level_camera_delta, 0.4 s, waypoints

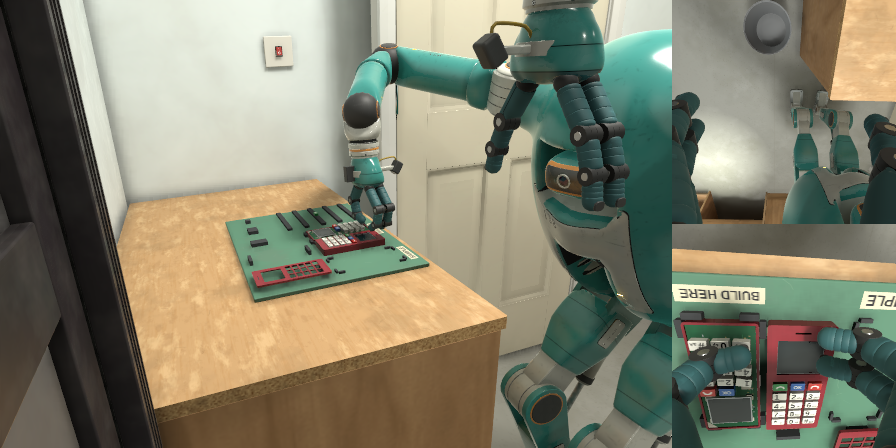R 54 321 875, 4 100 -8, 43 -9 -90, 47, tips 0 -33 130, 12 31 131, -12 31 130. L 198 112 434, 0 100 0, -31 0 95, 126, tips 0 75 145, 12 -74 147, -12 -74 147. Base. Camera 354, -2 33 94, 100 5 0

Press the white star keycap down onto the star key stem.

R499492499500506500501t500500499i500500500m500500500 L500500500
